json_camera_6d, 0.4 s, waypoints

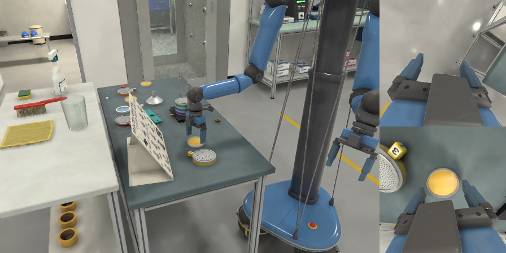R 30 50 1537, 2 87 48, -64 -36 68, 94. L 487 135 970, -31 93 19, -65 -35 67, 93. Base. Camera 822, -2 -88 -48
{"right": {"position": [0.030, 0.050, 1.537], "rotation": [-0.766, 0.327, -0.554, -0.643, -0.358, 0.677], "gripper": 0.094}, "left": {"position": [0.487, 0.135, 0.970], "rotation": [-0.694, -0.087, -0.714, -0.649, -0.353, 0.674], "gripper": 0.093}, "base": [0.000, 0.000, 0.000]}

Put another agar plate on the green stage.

{"right": {"position": [0.031, 0.066, 1.547], "rotation": [-0.766, 0.325, -0.555, -0.643, -0.358, 0.677], "gripper": 0.094}, "left": {"position": [0.486, 0.135, 0.970], "rotation": [-0.694, -0.087, -0.714, -0.649, -0.353, 0.674], "gripper": 0.093}, "base": [0.000, 0.000, 0.000]}
